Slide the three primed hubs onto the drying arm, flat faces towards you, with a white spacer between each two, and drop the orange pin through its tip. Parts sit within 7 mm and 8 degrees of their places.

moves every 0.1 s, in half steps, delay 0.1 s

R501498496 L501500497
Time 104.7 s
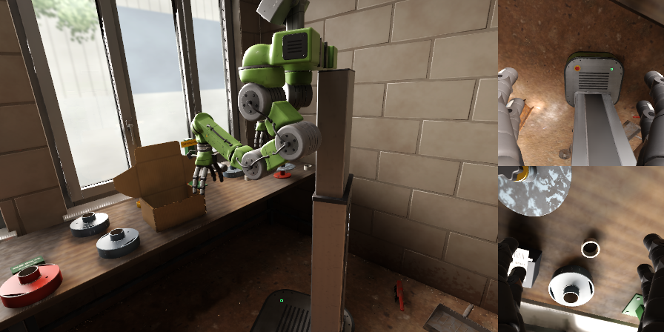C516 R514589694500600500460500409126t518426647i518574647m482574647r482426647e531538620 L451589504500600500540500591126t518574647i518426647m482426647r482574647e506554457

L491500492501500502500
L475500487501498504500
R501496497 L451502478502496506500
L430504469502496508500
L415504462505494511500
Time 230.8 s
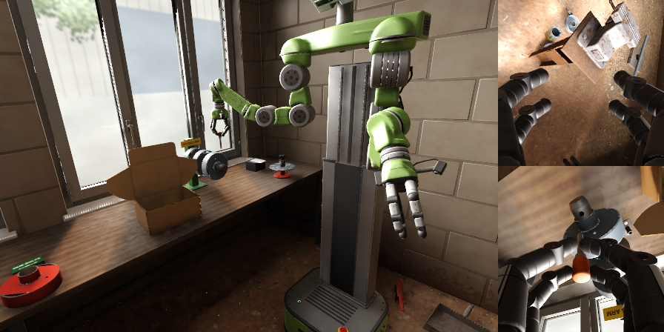C516 R453554612493598518406500466001t518490643i518507642m482516646r482484646e519528571 L581568371494575435449441437068t518542646i518458647m482458647r482541646e613558472

R500532500
R498548501e505528496
R498554501e507528496 Le500498500
R500554500
R502548499
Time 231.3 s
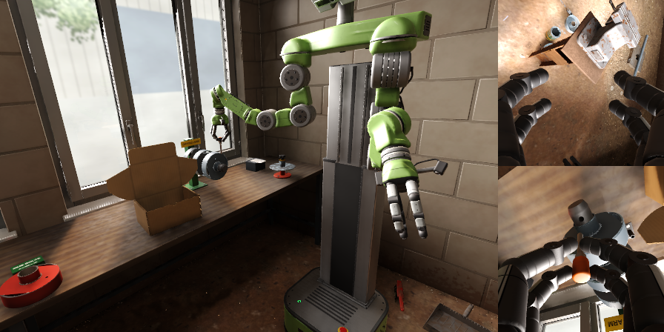C516 R453564612494598518406500466001t518490643i518507642m482516646r482484646e520534570 L581568371494575435449441437068t518542646i518458647m482458647r482541646e613558472

R503540501
R504530501
R504516501
R502504499
hold
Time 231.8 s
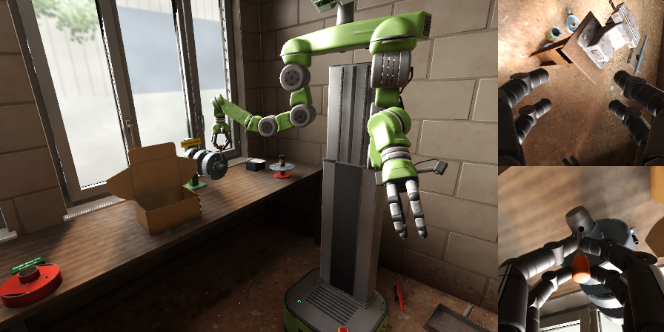C516 R453574612493598518406500466001t518490643i518507642m482516646r482484646e522541570 L581568371494575435449441437068t518542646i518458647m482458647r482541646e613558473

hold
R504506501498500501500
R505512503499500503500
R504516505499500503500
R503514503
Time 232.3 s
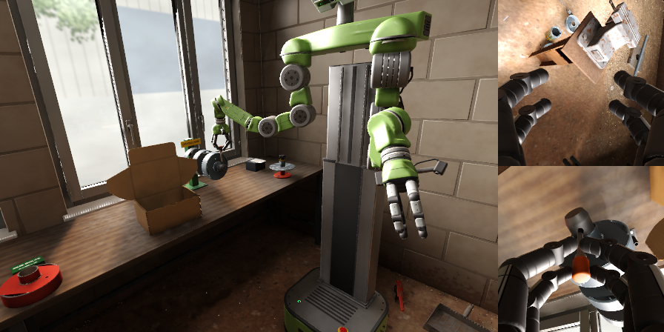C516 R453575612493598518406499466001t518490643i518507642m482516646r482484646e522542570 L581568371494575435449441437068t518542646i518458647m482458647r482541646e613558473

R503514501
R502514499
R502514499
R503510501
R503504501
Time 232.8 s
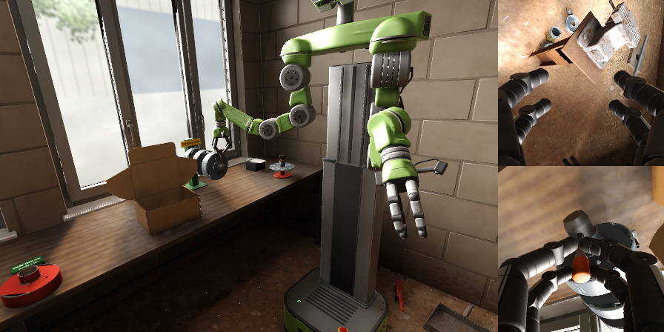C516 R453580612492598517406499466001t518490643i518507642m482516646r482484646e523544569 L581568371494575435449441437068t518542646i518458647m482458647r482541646e613558473

hold
hold
hold
R504514501
R504530501
R503540501
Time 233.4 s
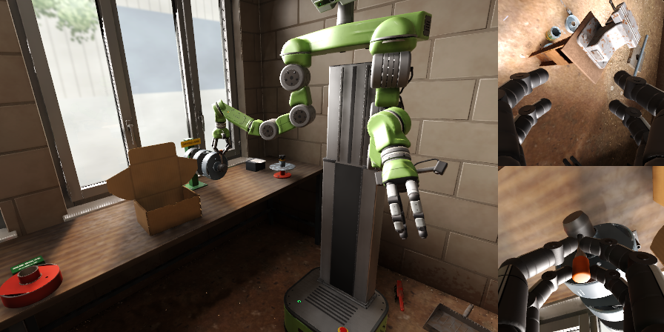C516 R453581612492598517406499466001t518490643i518507642m482516646r482484646e523545569 L581568371494575435449441437068t518542646i518458647m482458647r482541646e613558473

R503542501
R502540499
R502532499
R504516501
R504504501i500501500m500490496
